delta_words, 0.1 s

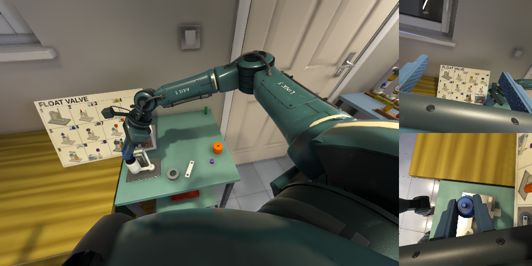R -254 393 292, -50 81 -31, -52 0 85, 24. L -435 -30 -38, -13 7 99, 99 1 13, 110. Base. Head -30 45. Camera 534, 0 71 70, 100 0 0

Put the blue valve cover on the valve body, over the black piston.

R down 11 tipaway 0 close 7 L right 0 B500500500 E501500
